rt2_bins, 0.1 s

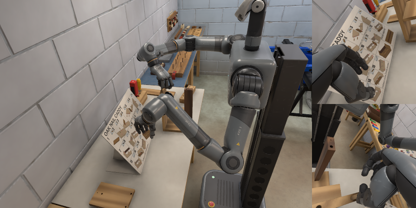R 458 42 314, 0 0 -100, -80 59 0, 7, tips 17 30 108, 25 63 109, 6 44 75, -13 41 66. L 476 320 236, 0 0 -100, -76 65 0, 41, tips 17 -18 123, 26 -75 125, 6 -75 125, -15 -75 121. Base. Camera 189 993 892, 27 -78 -57, -96 -27 -8

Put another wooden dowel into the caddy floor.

0 128 128 123 128 128 128 235 128 128 128 128 128 128 128 128 128 128 128 128 128 128 128 128 128 128 146 128 128 128 128 128 128 128 128 128 128 128 128 128 128 128
